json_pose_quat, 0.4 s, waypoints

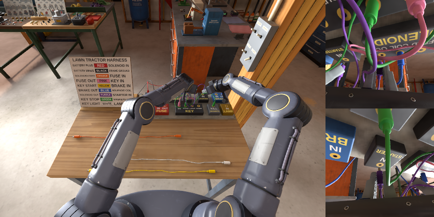R 738 -273 77, 56 31 -77, -49 87 0, 11. L 737 -164 80, 59 -25 -77, 39 92 0, 11. Base. Head 0 49. Camera 53 -2 692, 66 0 -75, 0 -100 0
{"right": {"position": [0.738, -0.273, 0.077], "rotation": [0.329, -0.239, 0.910, 0.086], "gripper": 0.011}, "left": {"position": [0.737, -0.164, 0.080], "rotation": [0.332, 0.189, 0.922, -0.069], "gripper": 0.011}, "base": [0.000, 0.000, 0.000], "head": [0.001, 0.851]}

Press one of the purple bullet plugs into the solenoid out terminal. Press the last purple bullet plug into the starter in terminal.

{"right": {"position": [0.738, -0.270, 0.068], "rotation": [0.325, -0.237, 0.911, 0.091], "gripper": 0.000}, "left": {"position": [0.737, -0.161, 0.070], "rotation": [0.335, 0.190, 0.920, -0.068], "gripper": 0.000}, "head": [-0.001, 0.851]}
